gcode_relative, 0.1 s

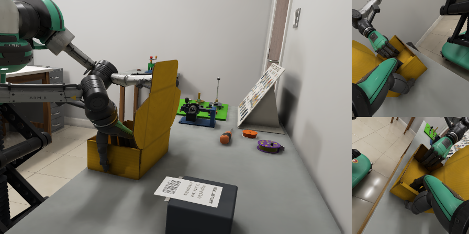R 510 -116 22, 1 -7 -100, 7 100 -7, 26, tips 15 29 123, 21 70 125, 4 70 125, -13 69 121, -28 67 109. L 525 90 22, 1 -5 -100, 27 96 -4, 2, tips 18 -43 120, 19 -61 125, 4 -59 124, -12 -56 121, -28 -58 109. Base. Camera 818 -753 344, -21 94 -26, 97 24 8

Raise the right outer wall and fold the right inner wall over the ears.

T1 G91 G1 X-0.1 Y-1.7 Z0.1 A0.0 B0.0 C0.0 S10.0
T1 M100 (thumb) 0.1 1.0 -0.7
T1 M100 (index) -0.4 -1.3 -0.8
T1 M100 (middle) -0.1 -1.2 -0.5
T2 G91 G1 X0.0 Y0.0 Z0.0 A0.0 B0.0 C0.0 S0.0
